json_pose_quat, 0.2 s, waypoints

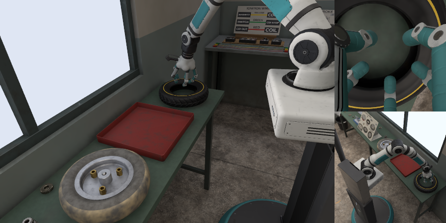R 550 -407 101, 22 -19 -96, -74 -67 -4, 61, tips 0 -39 146, 37 -12 146, 23 31 146, -23 31 146, -37 -12 146. Base. Camera 289 758 611, 26 -82 -51, -96 -26 -6
{"arm": {"position": [0.550, -0.407, 0.101], "rotation": [0.043, 0.903, -0.403, 0.140], "gripper": 0.061, "thumb": [0.000, -0.039, 0.146], "index": [0.037, -0.012, 0.146], "middle": [0.023, 0.031, 0.146], "ring": [-0.023, 0.031, 0.146], "little": [-0.037, -0.012, 0.146]}, "base": [0.000, 0.000, 0.000]}

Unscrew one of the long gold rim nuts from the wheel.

{"arm": {"position": [0.549, -0.407, 0.079]}}
